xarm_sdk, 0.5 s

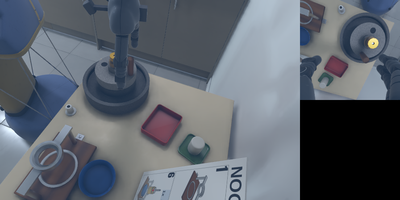R 647 -463 216, 0 0 -100, 9 100 0, 143, tips 0 -84 177, 15 82 179, -15 82 179. Camera 678 -870 577, 7 60 -80, 100 -2 8
arm.set_servo_cartesian([647.3, -463.1, 215.7, 179.9, -0.1, 175.0])
arm.set_gripper_position(798)
arm.move_thumb(0.0, -83.8, 177.2)
arm.move_index(15.2, 81.8, 178.8)
arm.move_middle(-15.2, 81.8, 178.8)

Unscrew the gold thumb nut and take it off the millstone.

arm.set_servo_cartesian([632.6, -437.5, 232.4, 180.4, -0.3, 152.8])
arm.set_gripper_position(612)
arm.move_thumb(0.0, -69.5, 176.5)
arm.move_index(15.2, 60.3, 178.0)
arm.move_middle(-15.2, 60.3, 178.0)
